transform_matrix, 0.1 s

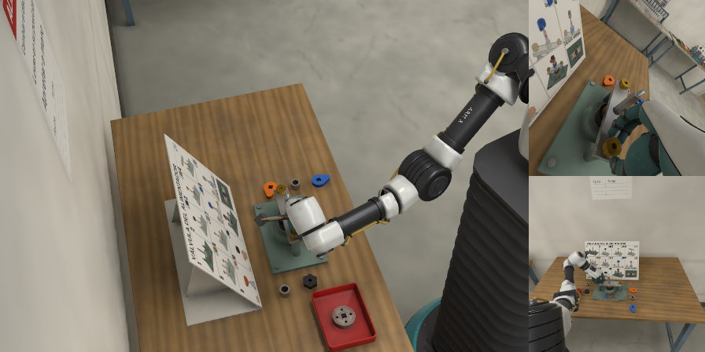R 531 -293 110, 0 0 -100, -40 -92 0, 21, tips 5 29 123, 25 66 125, 6 65 124, -10 41 57, -22 41 52. Base. Camera 1062 681 1562, -28 -61 -74, -88 48 -5
matrix: 0.916 -0.401 -0.004 0.531 -0.401 -0.916 -0.001 -0.293 -0.004 0.003 -1.000 0.110; gripper: 0.021; thumb: 0.005 0.029 0.123; index: 0.025 0.066 0.125; middle: 0.006 0.065 0.124; ring: -0.010 0.041 0.057; little: -0.022 0.041 0.052
base: 0.000 0.000 0.000

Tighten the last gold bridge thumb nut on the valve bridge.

matrix: 0.921 -0.390 -0.005 0.533 -0.390 -0.921 0.000 -0.292 -0.005 0.002 -1.000 0.122; gripper: 0.043; thumb: 0.014 0.018 0.124; index: 0.024 0.076 0.125; middle: 0.006 0.075 0.125; ring: -0.010 0.040 0.061; little: -0.022 0.040 0.055
